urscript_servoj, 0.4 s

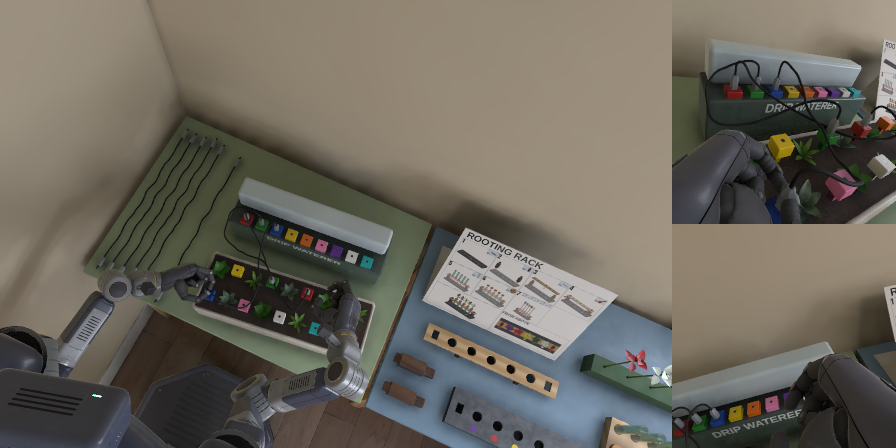R joints -8 27 44 119 34 -104 19, 477 -221 301, 27 73 -63, 94 -35 0, 12, tips 17 28 106, 17 66 108, 7 44 74, -10 41 66, -22 39 60. L joints -53 -18 49 112 59 -58 12, 392 58 135, -8 -78 -62, -100 9 2, 2, tips 21 -35 107, 19 -58 109, 6 -45 62, -10 -43 55, -22 -42 51. Torso joints 626. Base. Camera 200 -271 1477, 36 7 -93, 40 -91 8
servoj([-0.1409, 0.4751, 0.7750, 2.0819, 0.5870, -1.8229, 0.3331]) # right
rq_move(224) # right
set_thumb([0.017, 0.028, 0.106]) # right
set_index([0.017, 0.066, 0.108]) # right
set_middle([0.007, 0.044, 0.074]) # right
set_ring([-0.010, 0.041, 0.066]) # right
set_little([-0.022, 0.039, 0.060]) # right
servoj([-0.9266, -0.3115, 0.8511, 1.9499, 1.0229, -1.0093, 0.2060]) # left
rq_move(251) # left
set_thumb([0.021, -0.035, 0.107]) # left
set_index([0.019, -0.058, 0.109]) # left
set_middle([0.006, -0.045, 0.062]) # left
set_ring([-0.010, -0.043, 0.055]) # left
set_little([-0.022, -0.042, 0.051]) # left
set_torso([0.626])
set_base([0.000, 0.000, 0.0000])

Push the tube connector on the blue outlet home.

servoj([-0.1410, 0.4753, 0.7744, 2.0794, 0.5858, -1.8208, 0.3324]) # right
set_middle([0.006, 0.043, 0.073]) # right
set_little([-0.021, 0.039, 0.059]) # right
servoj([-0.9156, -0.3463, 0.8203, 1.9377, 1.0580, -0.9460, 0.2040]) # left
rq_move(255) # left
set_thumb([0.018, -0.057, 0.092]) # left
set_index([0.023, -0.035, 0.092]) # left
set_ring([-0.011, -0.044, 0.055]) # left
set_base([0.000, 0.000, 0.0001])
